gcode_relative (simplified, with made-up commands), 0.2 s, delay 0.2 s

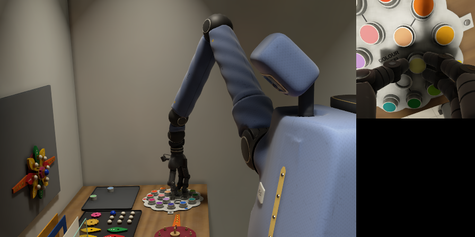R 269 -834 37, 0 -1 -100, -66 -75 0, 21, tips 0 -22 176, 15 21 178, -15 22 178. Base. Camera 522 941 707, -14 -97 -18, -99 15 -4

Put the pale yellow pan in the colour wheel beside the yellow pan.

G91 G1 X8.4 Y-1.3 Z12.7 A0.0 B0.0 C0.0 S28.7
M100 (thumb) 0.0 -1.8 0.3
M100 (index) 0.0 1.4 0.1
M100 (middle) 0.0 1.4 0.1
